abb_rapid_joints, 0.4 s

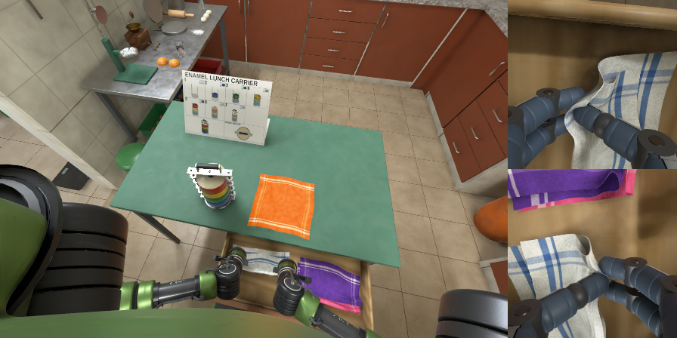R joints -70 -33 111 -41 -68 -98, 203 -77 754, 0 0 -100, -100 0 0, 0, tips 0 4 138, 12 13 144, -12 15 144. L joints -66 -36 112 -41 -64 -99, 205 99 755, 0 0 -100, 100 0 0, 0, tips 0 -6 139, 12 -15 145, -12 -17 144. Torso joints 679. Base. Camera 98 14 1670, 52 11 -85, 21 -98 0
T_ROB_R: MoveAbsJ [-70.0,-33.2,111.1,-40.6,-68.1,-97.5], vmax, fine, tool0;
T_ROB_R: g_MoveTo 0.0;
T_ROB_R: Set_thumb [0.0,4.2,138.2];
T_ROB_R: Set_index [11.5,13.2,143.7];
T_ROB_R: Set_middle [-11.5,15.2,144.5];
T_ROB_L: MoveAbsJ [-66.4,-36.1,112.4,-41.0,-64.3,-99.3], vmax, fine, tool0;
T_ROB_L: g_MoveTo 0.0;
T_ROB_L: Set_thumb [0.0,-6.5,139.3];
T_ROB_L: Set_index [11.5,-14.6,144.6];
T_ROB_L: Set_middle [-11.5,-17.1,144.1];
Set_torso [678.7];
Set_base [0.0,0.0,0.0];

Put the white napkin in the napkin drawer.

T_ROB_R: MoveAbsJ [-78.4,-33.2,108.0,-41.7,-71.2,-88.7], vmax, fine, tool0;
T_ROB_R: Set_thumb [0.0,24.7,123.1];
T_ROB_R: Set_index [11.5,-7.3,134.2];
T_ROB_R: Set_middle [-11.5,-9.0,133.2];
T_ROB_L: MoveAbsJ [-76.1,-36.2,109.3,-42.3,-68.2,-89.3], vmax, fine, tool0;
T_ROB_L: Set_thumb [0.0,-30.2,120.4];
T_ROB_L: Set_index [11.5,10.8,133.0];
T_ROB_L: Set_middle [-11.5,4.6,134.1];
